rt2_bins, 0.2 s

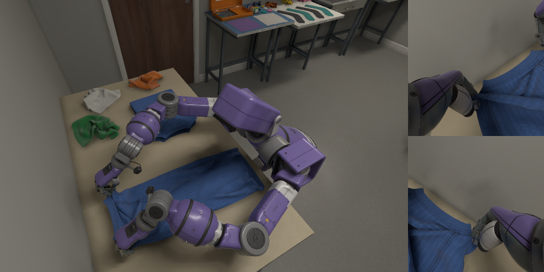R 729 -113 878, 9 0 -100, 100 -1 9, 0, tips 15 47 121, 23 55 125, 5 54 124, -12 50 122. L 718 113 878, 8 0 -100, -100 0 -8, 0, tips 15 -46 120, 19 -59 126, 4 -58 125, -12 -51 122. Base. Camera 650 465 1697, -34 -59 -73, -87 48 2

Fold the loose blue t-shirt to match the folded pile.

0 126 128 130 128 128 128 255 128 128 128 128 128 128 128 128 128 128 128 128 127 128 130 128 127 127 254 128 128 128 128 128 128 128 128 128 128 128 128 128 128 128
